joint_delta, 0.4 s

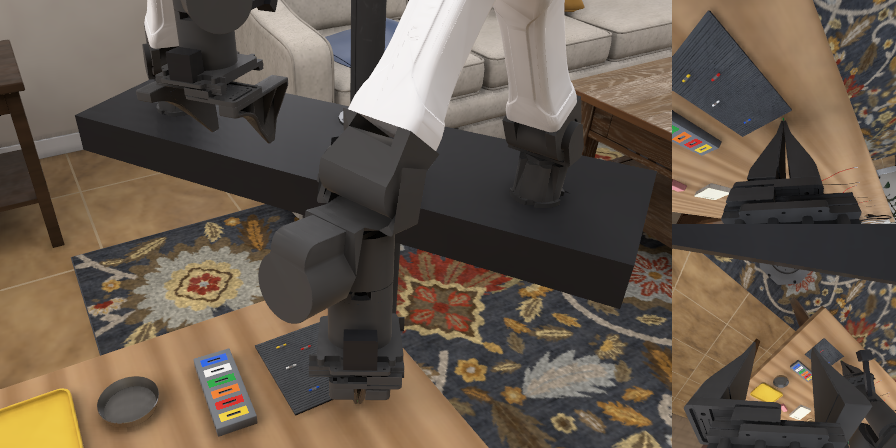R joints 49 24 76 78 90 47, 269 -10 194, 2 2 -100, -4 100 2, 75. L joints 13 29 111 29 99 39, 416 218 13, 22 11 -97, -45 89 0, 1. Camera 808 407 511, -73 -40 -56, -47 88 -1

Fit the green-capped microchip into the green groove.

L528492440566483407499
